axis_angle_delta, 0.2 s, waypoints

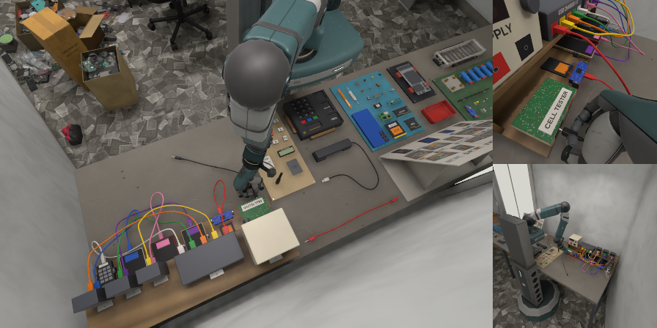R 326 -212 833, 42 32 -85, -4 -93 -37, 1, tips 17 34 107, 19 54 109, 7 45 62. Base. Camera 520 -355 1690, -33 18 -93, 40 92 3

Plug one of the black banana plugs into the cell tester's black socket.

position: 0.3 -0.1 0.0; rotation: -0.74 0.26 0.62 0.2; gripper: 0.0; thumb: 0.2 2.1 -1.5; index: 0.6 -2.3 -2.0; middle: 0.0 0.0 0.0
base: 0.0 0.0 0.0
